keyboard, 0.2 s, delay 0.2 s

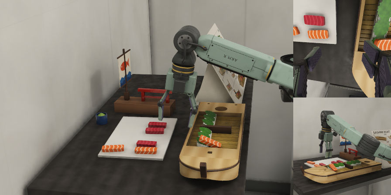R 63 519 1237, -15 99 4, 97 16 -20, 80. Base. Camera 652, -2 34 94, 100 5 0

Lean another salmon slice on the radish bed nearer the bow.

> a31 f28 w7 q1 l3
